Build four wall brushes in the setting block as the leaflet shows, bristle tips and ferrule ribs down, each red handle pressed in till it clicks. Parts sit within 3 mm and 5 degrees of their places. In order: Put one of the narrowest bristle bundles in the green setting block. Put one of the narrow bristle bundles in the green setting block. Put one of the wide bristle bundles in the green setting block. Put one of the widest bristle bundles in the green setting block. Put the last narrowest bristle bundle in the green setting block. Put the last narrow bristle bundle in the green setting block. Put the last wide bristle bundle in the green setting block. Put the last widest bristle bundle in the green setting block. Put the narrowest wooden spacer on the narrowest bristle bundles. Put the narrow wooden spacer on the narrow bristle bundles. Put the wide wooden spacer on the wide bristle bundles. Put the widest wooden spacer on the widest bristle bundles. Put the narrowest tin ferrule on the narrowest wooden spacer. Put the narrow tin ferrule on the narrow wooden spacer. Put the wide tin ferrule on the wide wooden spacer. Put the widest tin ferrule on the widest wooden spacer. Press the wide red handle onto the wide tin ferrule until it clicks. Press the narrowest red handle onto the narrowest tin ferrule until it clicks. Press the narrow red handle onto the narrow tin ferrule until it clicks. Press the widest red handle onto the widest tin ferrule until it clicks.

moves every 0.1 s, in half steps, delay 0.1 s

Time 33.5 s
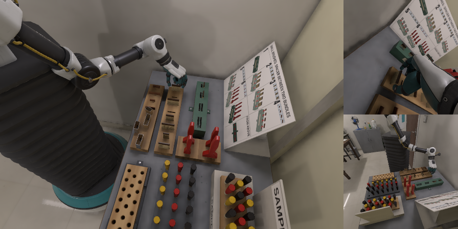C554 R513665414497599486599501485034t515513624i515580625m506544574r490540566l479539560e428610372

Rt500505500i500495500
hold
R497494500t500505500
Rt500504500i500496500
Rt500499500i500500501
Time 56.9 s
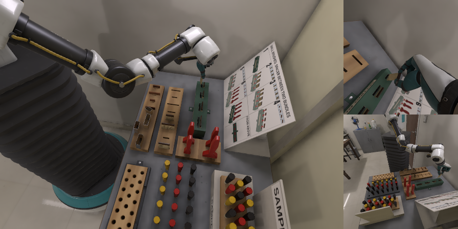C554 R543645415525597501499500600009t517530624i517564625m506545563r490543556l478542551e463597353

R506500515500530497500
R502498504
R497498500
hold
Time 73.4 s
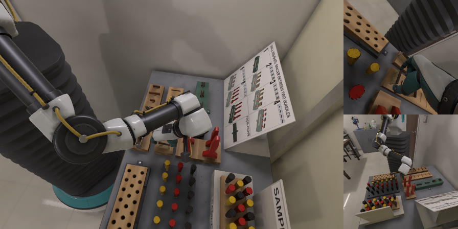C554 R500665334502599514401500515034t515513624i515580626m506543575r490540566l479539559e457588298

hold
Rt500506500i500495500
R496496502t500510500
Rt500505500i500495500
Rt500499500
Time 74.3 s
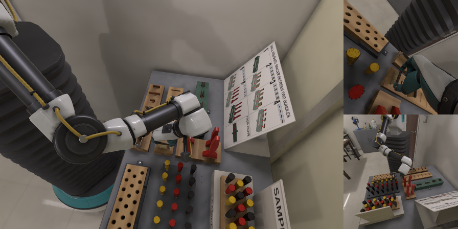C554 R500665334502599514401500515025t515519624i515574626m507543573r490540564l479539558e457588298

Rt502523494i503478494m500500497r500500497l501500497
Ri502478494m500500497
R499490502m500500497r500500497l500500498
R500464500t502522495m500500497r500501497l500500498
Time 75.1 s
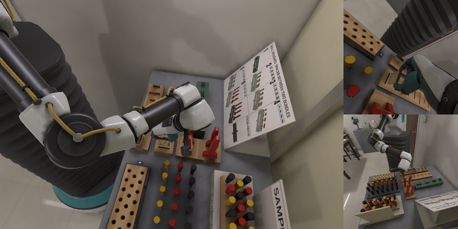C554 R500654335503599514402501520024t515520624i516574625m507543565r490541558l479540553e459579292

R514446547502542501500m500501498r500501499l500501499
R518458555502546501500
R524466564500546500500
R528478568500546500500m500501499r499501499l500501499
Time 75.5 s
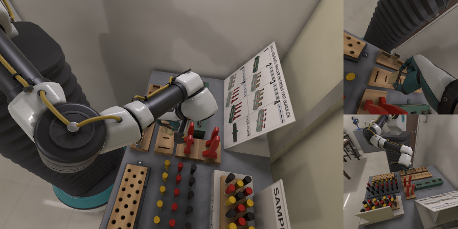C554 R503645344506599512411500546024t515520624i516574625m507544563r490542557l478541552e463568287

R533488571500546500500
R539494571500546500500
R543496572501544498500
R547496570501544498500
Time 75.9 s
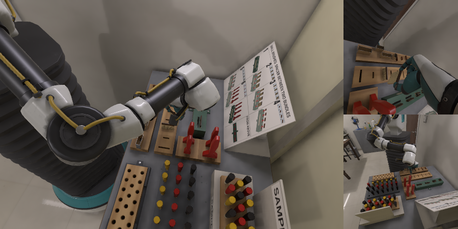C554 R511643357509599509429500570025t515520624i516574625m507545562r490542556l478542551e463574292

R548498568501544498500
R554498565500546500500
R555498563500546500500
R557498557498546499500
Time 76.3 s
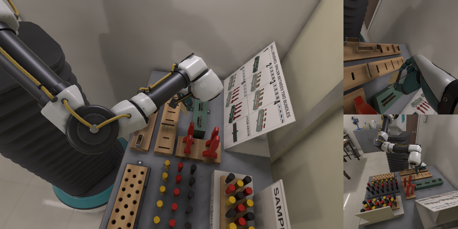C554 R521643369511599507453499588025t515520624i516574625m507545562r490542556l478542551e463585302

R555498550500544497500
R554500545500544497500
R549500538500544497500
R544500532500546497500
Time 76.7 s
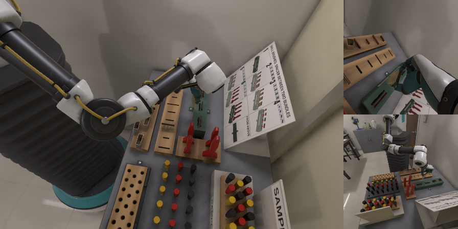C554 R532643378513599503480500598025t515520624i516574625m507545562r490542556l478542551e464591314

R536500525500544497500
R526500518500540497500
R514500511500534500500
R505498504500522500500
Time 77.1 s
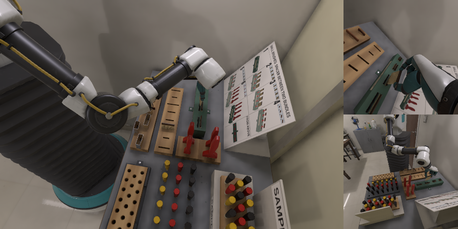C554 R539644383513599499508500600025t515520624i516574625m507545562r490542556l478542551e463595321

hold
R497496500500502497500
hold
hold
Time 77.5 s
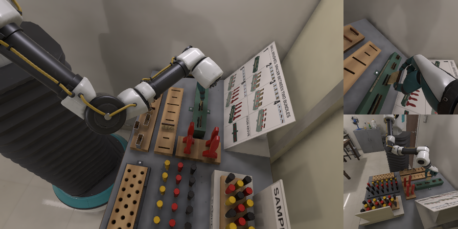C554 R539644383514599498515500599025t515520624i516574625m507545562r490542556l478542551e462596321

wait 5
R496508499498502499500
R496522499500502497500
R494538501
R499544502
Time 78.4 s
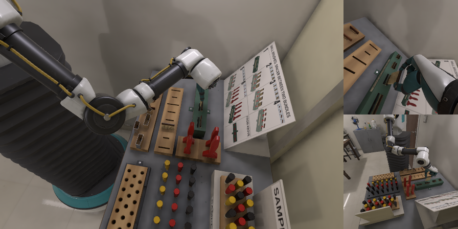C554 R539646383514599498516500599025t515520624i516574625m507545562r490542556l478542551e461597321

R498536503
R499522502
R497508500
hold
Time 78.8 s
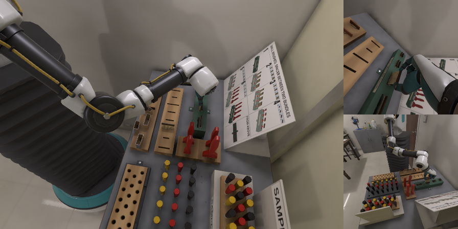C554 R539653383515599498516500599025t515520624i516574625m507545562r490542556l478542551e460599324

hold
hold
R497530500
R497558500
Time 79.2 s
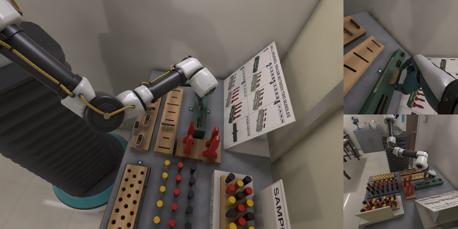C554 R539654383515599498516500599025t515520624i516574625m507545562r490542556l478542551e459599324

R496562502
R499536502
hold
R497500500
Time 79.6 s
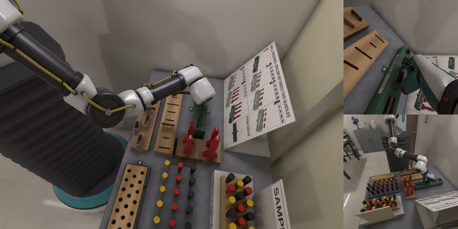C554 R539664383515599498516500599025t515519624i516573625m507545562r490542556l478542551e459601329

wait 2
R497498500t502512498i501489498
R497496500t501500500i500499500
Rt500498500i500502500
R497492500t500496500i500504500
R497478500t500490500i500510500m500499503r500499502l500499501
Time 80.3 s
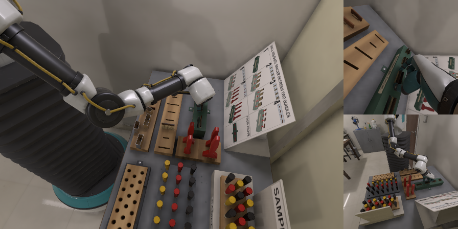C554 R539664383515599498516500599028t516517624i516575625m507545562r490542556l478542551e459601329

R497462500500502500500t500490500i500511500m500499506r501497503l501497503
R492462497500512500500t500494500i500506500m500500507r500499506l501498505
R486474492500524500500m500500506r500499504
R478484486500536500500m500500505r500500503l500500502
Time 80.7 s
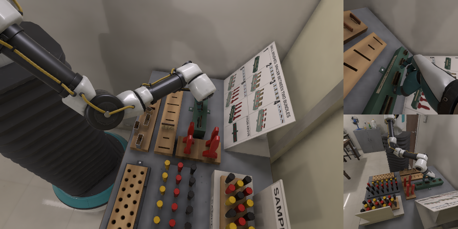C554 R539659383515599497518500598042t515508624i516586626m507544568r490540560l479539554e458600326

R472486484500542500500m500499504r500500502l500500502
R466488479500546500500r500500502
R463492476500546500500r500500502
R460494474500544500500r500500502l501500502
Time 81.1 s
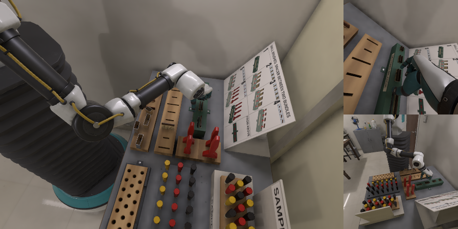C554 R534657380513599494543500590042t516508624i516585626m507543573r490540563l478539557e451603319

R456496471500544500500r500500502
R455496470500544500500m500500501
R453498469500546500500r500500501l500500501
R453498466500546500500
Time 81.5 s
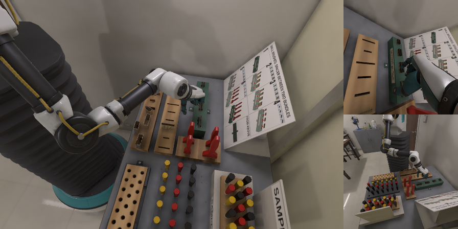C554 R526656374511599490567500574042t516508624i516585626m507543574r490540566l479539559e442606312

R453498466500546500500
R452498468499546502500
R453498469499546502500
R455500470499544502500
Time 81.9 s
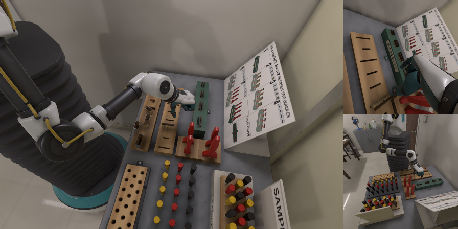C554 R517656367508599488586499550042t516508624i516585626m507543575r490540566l479539560e432608308

R458500470500544500500
R462502473500544500500
R466502476500546500500
R472502481499546502500
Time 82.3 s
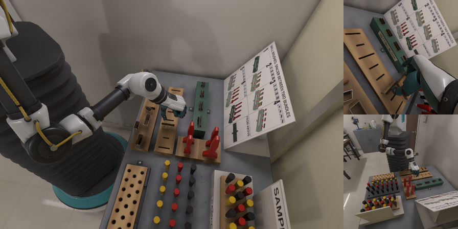C554 R509657361504599487597500523042t516508624i516585626m507543575r490540566l479539560e424610307

R475500483499544502500
R485500491499540502500
R489504494500534500500
R496518499500522500500
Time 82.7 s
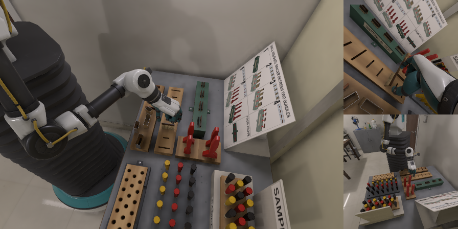C554 R504657357499599487600500494042t516508624i516585626m507543575r490540566l479539560e419613312

R497534500
R499536502
R499528502
hold
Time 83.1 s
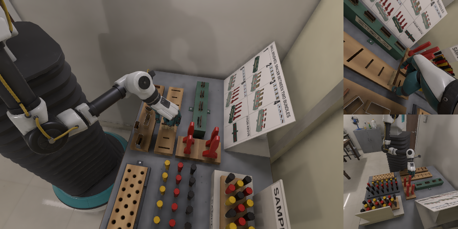C554 R503663357497599487599500485042t516508624i516585626m507543575r490540566l479539560e418614316

hold
R499498502
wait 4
R500498503
hold
hold
R500498503
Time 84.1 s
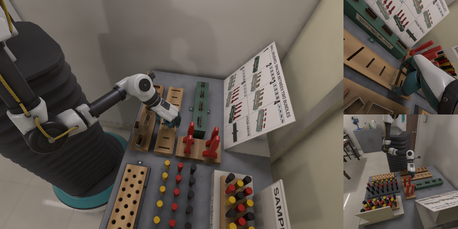C554 R504665357498599487599500485042t516508624i516585626m507543575r490540566l479539560e417614317

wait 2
Rt499511500i499490500
Rt500505500i500495500m500500499
R500496503t500502500i500497500m499500500
Rt500503500i500495500
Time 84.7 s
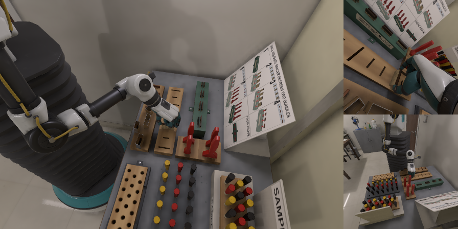C554 R504665357498599487599500485034t515513625i515580626m507543574r490540566l479539560e418614317

Rt500512499i501487499m500500497r500500498l500500498
Rt501520497i502480496r500500497l501500497
Rt502522497i502479496m501500497r500500497
R499498502t502524496i502478495m500500497r500500497l501501497
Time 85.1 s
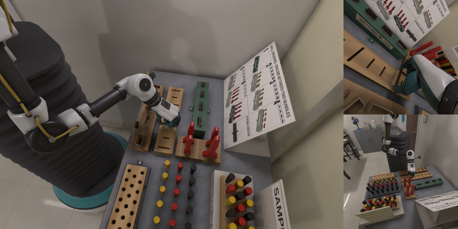C554 R504665357498599487599500485032t515513625i515578626m506543572r490540564l479539558e418614317

Rm500500497r500500497
Rm500500497r500500497l500500498
R499480502m500500497r500500497l500500498
R499452502
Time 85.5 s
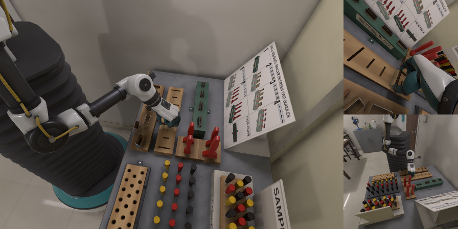C554 R504665357498599487599500485032t515514625i515578625m506543568r490540560l479540554e418614317

R503428502500494500500m500500497r500501497l500501498
R508424503499482502500
R512430504499468502500
R516442505500460500500m500501498r499501499l500501499
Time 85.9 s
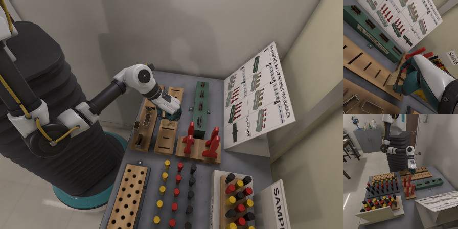C554 R505652358498599487600501492032t515514625i515578625m506543565r490541557l479541552e421613313

R524452506500456500500
R529462508500454500500
R532474507500456500500r500502499
R534484509500454500500
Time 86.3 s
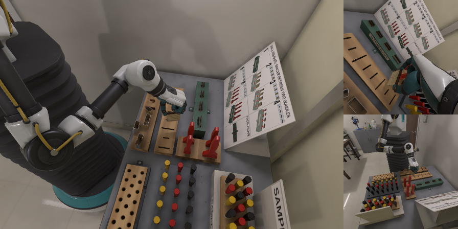C554 R510644358502599486598501521033t515514625i515578625m506544563r490542557l478542551e430605301

R537490508500456500500
R541494509500454500500
R541496509502456501500
R541498509503454500500
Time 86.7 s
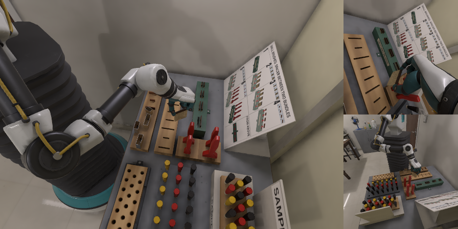C554 R517643359506599487587501549033t515514625i515577625m506544563r490543556l478542551e440595292

R541498509501456498500
R542498508501456498500
R539496508500456500500
R538496507500454500500
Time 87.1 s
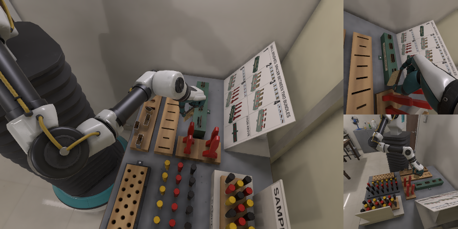C554 R525643361509599490569501572033t515514625i515577625m506544563r490543556l478542551e449587289

R535498507500454500500
R532500507500456500500
R528500506500456500500
R524500506500454500500
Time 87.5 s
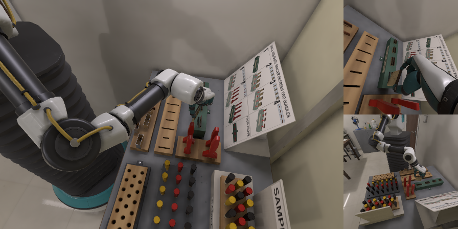C554 R532644362512599493545501589033t515514625i515577625m506544563r490543556l478542551e456583292

R518500503500456500500
R510498503500460500500
R503498502501470498500
hold
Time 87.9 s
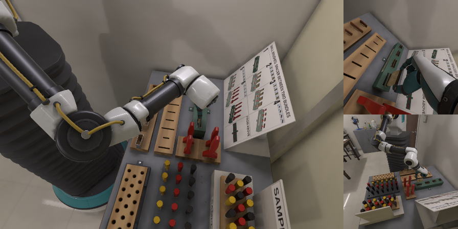C554 R536644362513599496519501598033t515514625i515577625m506544563r490543556l478542551e460583297

R497496500500496500500
hold
hold
R500510503499500502500
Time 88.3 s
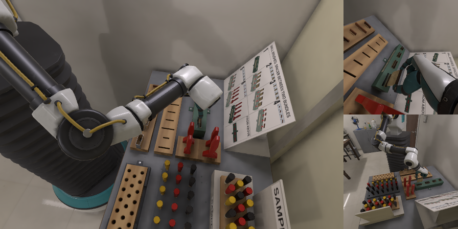C554 R536644362513599497515501599033t515514625i515577625m506544563r490543556l478542551e461583297

R499522504496500502500
R498538506
R498544503
R498536503
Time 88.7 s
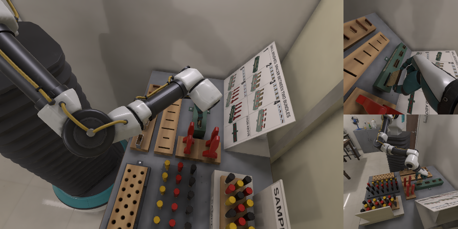C554 R536649363512599496515502599033t515514625i515577625m506544563r490543556l478542551e460587301

R497522500
R499508502
R497502500
hold
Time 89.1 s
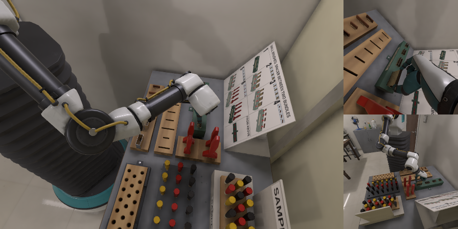C554 R536654363512599496515502599033t515514625i515577625m506544563r490543556l478542551e459590304

hold
hold
hold
R497496500
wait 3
R499528502
R499558502
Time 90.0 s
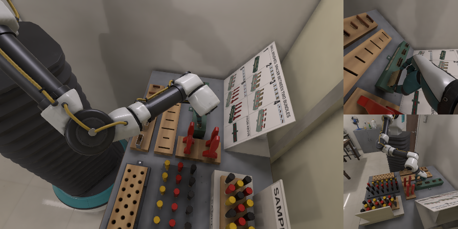C554 R536654363512599496515502599033t515514625i515577625m506544563r490543556l478542551e459590304

R496560502
R499536502
hold
R497502500
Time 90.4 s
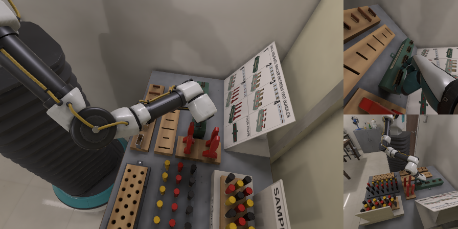C554 R536663363512599496515502599033t515514625i515578625m506544563r490543556l478542551e458595310

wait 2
Rt501518497i502484497
R499496502t500506500i501494500
R499494502t500499500i500501500
R499492502t500497500i500503500
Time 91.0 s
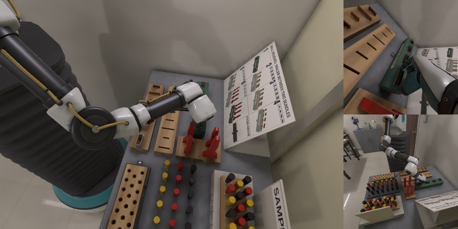C554 R536664363512599496515502599033t515513625i515578625m506544563r490543556l478542551e458595310

R499478502t500495500i500505500
R497464500t500495500i500506500m500499505r500498504l500499501
R497468500t500498500m500498507r500499503l501498505
Ri500502500m500499507r500498507l500499504
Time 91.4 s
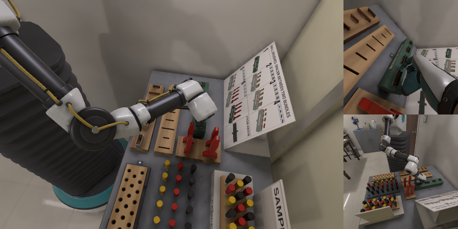C554 R536661363512599496515502599041t515508625i515583625m506544564r490542557l478541552e458594308

Rm500500506r500500504l500499502
R499496502m500501504r500500504l500500502
Rm500501503r500500502
R495494504500496500500t500510500i500488500r500499503l501499504
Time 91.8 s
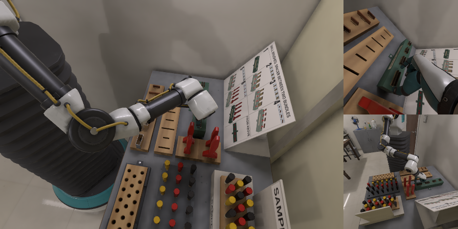C554 R536659363512599496515502599042t515508625i515586625m506543573r490541563l478540556e458593307

R487494507501490498500
R477492513502480497500t500510500i500488500
R467494517504468495500t500508500
R461494521504460495500t500503499i501494499
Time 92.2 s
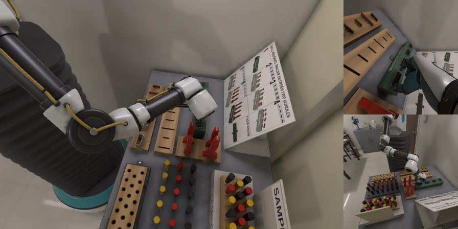C554 R534659364513599497509502600027t515517625i515574625m506544574r490540566l479539559e458593306

R455494526505456494500t502517496i503480495m500500498r500500498l500501498
R450494529506456495500t500504499i500495499m499500500r500500499l500501500
R443496531506456495500t501513497i501490497m500500498r500500498l500501499
R440496535506456495500t499493502i498511503m500500501r500500501l500500501
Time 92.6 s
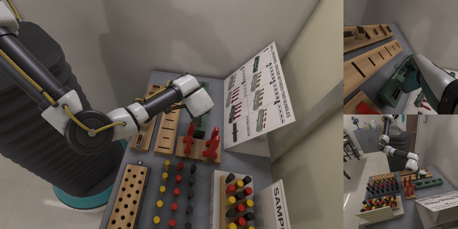C554 R526658369517598504482499598007t516530623i517559623m506544573r490540565l479539558e457593305

R437496535505456494500t499493502i499510502
R436498537504458495500
R433498537504458495500
R435498538505458496500
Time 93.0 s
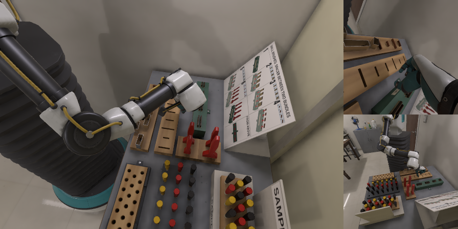C554 R515658375519597513455497589018t515524624i515569625m506544574r490540566l478539559e455595306

R435498538506456495500
R437498539506456495500
R438498538505456494500
R441500537505456494500
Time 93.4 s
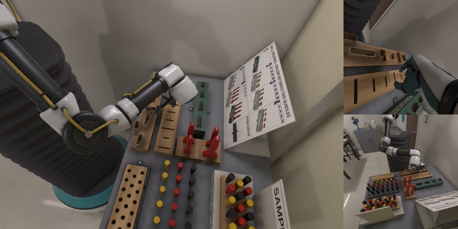C554 R503658383517596522431496573019t515523625i515570625m506544574r490540566l478539559e451600310

R443506534504458495500
R447512532505458496500
R452514529505458496500
R459516524505456494500
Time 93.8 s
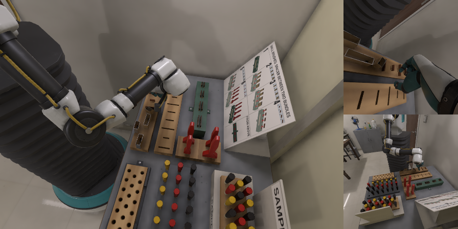C554 R492659390514595529414497550019t515523625i515570625m506544574r490540566l478539559e447605318

R466516521505456494500
R475514516504460495500
R481510511502470497500
R489504507501482498500
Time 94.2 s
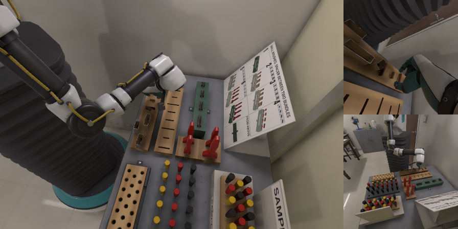C554 R485663394508593536403499524019t515523625i515570625m506544574r490540566l478539559e444609327

R495500504501492498500
hold
hold
hold
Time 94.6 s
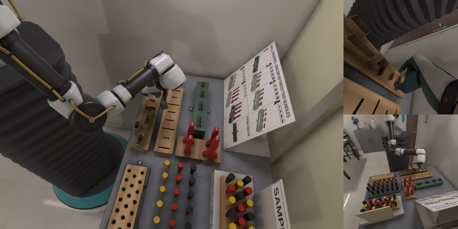C554 R484664395506592538401500516019t515523625i515570625m506544574r490540566l478539559e443610330

hold
R498518499
R498538499
R497540500
R499524502
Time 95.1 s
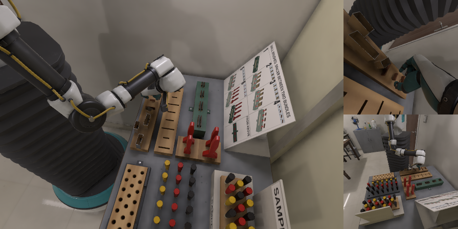C554 R484668394506593537401500516019t515523625i515570625m506544574r490540566l478539559e443611331

hold
R498502499
hold
hold
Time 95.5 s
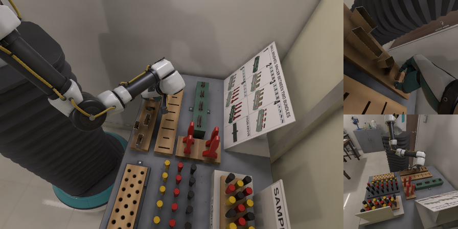C554 R484671395506593537401500516019t515523625i515570625m506544574r490540566l478539559e442611333

hold
Rt500507500i500490501
hold
Rt500506500i500494500
Rt501504499i501494498
